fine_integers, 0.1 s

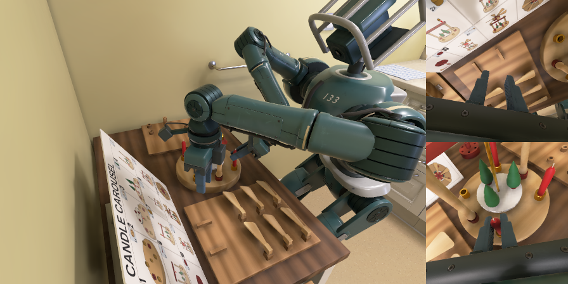R 382 13 892, 71 -22 -66, -30 -95 0, 13. L 512 231 982, 0 0 -100, -47 -88 0, 28. Base. Camera 563 660 1388, -13 -82 -55, -99 15 2
38203,1273,89159,27232,-4110,12266,1284,51239,23098,98191,-30465,7618,-27,2812,0,0,0

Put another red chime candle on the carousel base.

38207,1280,88927,27229,-4103,12263,902,51238,23097,98192,-30465,7618,-28,2812,-5,-20,0
